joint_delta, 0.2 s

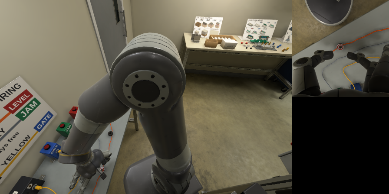R joints -18 12 43 139 -25 39 -54, 237 293 55, 0 0 -100, -45 89 0, 37, tips 0 -32 158, 30 125 157, 0 29 160, -30 124 157. Torso joints 741. Base. Camera 13 125 750, 63 -27 -73, -40 -92 0

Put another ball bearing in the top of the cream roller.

R496507496501493494508499t500500500i500500500m500500500r500500500 B500500500
